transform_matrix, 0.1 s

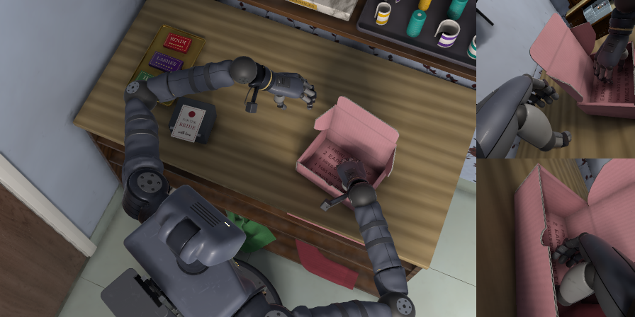R 570 -36 18, 20 -6 -98, 43 90 4, 41, tips 14 25 123, 21 81 125, 4 80 125, -12 81 121, -28 83 110. L 565 195 204, 16 -16 -97, -69 69 -23, 58, tips 15 -11 124, 21 -83 125, 4 -83 125, -13 -84 122, -28 -86 109. Base. Camera -53 -334 1749, 23 31 -92, 74 -67 -4
right matrix: -0.881 0.430 0.198 0.570 0.428 0.902 -0.056 -0.036 -0.203 0.036 -0.979 0.018; gripper: 0.041; thumb: 0.014 0.025 0.123; index: 0.021 0.081 0.125; middle: 0.004 0.080 0.125; ring: -0.012 0.081 0.121; little: -0.028 0.083 0.110
left matrix: -0.709 -0.686 0.163 0.565 -0.705 0.690 -0.165 0.195 0.000 -0.232 -0.973 0.204; gripper: 0.058; thumb: 0.015 -0.011 0.124; index: 0.021 -0.083 0.125; middle: 0.004 -0.083 0.125; ring: -0.013 -0.084 0.122; little: -0.028 -0.086 0.109
base: 0.000 0.000 0.000

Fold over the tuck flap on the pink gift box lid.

right matrix: -0.884 0.433 0.176 0.570 0.427 0.901 -0.075 -0.040 -0.191 0.009 -0.982 -0.006; gripper: 0.040; thumb: 0.019 0.024 0.124; index: 0.022 0.080 0.126; little: -0.027 0.083 0.110
left matrix: -0.768 -0.620 0.160 0.605 -0.640 0.741 -0.203 0.197 0.007 -0.258 -0.966 0.237; gripper: 0.062; thumb: 0.015 -0.008 0.124; index: 0.021 -0.084 0.125; middle: 0.004 -0.086 0.125; ring: -0.013 -0.085 0.122; little: -0.028 -0.088 0.109
